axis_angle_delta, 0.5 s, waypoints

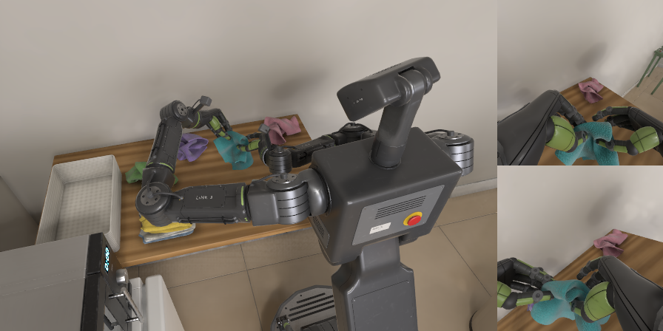R 442 219 1055, 62 66 -42, 69 -72 -12, 20, tips 16 30 123, 21 81 126, 3 49 126, -12 61 122, -28 98 105. L 469 254 1091, -29 -55 -79, -89 46 1, 4, tips 10 -34 124, 18 -52 126, 4 -53 126, -13 -47 122, -28 -49 110. Base. Camera -444 442 1863, 68 -19 -71, -29 -95 -3

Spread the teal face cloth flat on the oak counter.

right position: 0.0 0.2 -0.1; rotation: 0.73 0.68 -0.04 0.1; gripper: 0.2; thumb: 0.1 1.8 -0.5; index: 0.0 -0.3 -0.1; middle: 0.1 -0.7 -0.4; ring: 0.0 -0.4 0.0; little: 0.1 -1.2 0.4
left position: 0.0 0.0 0.1; gripper: 0.0; thumb: 0.7 -2.3 -0.8; index: 0.2 1.4 -0.5; middle: 0.0 0.8 -0.4; ring: 0.0 0.0 0.0; little: 0.0 0.0 0.0
base: 0.0 0.0 0.0
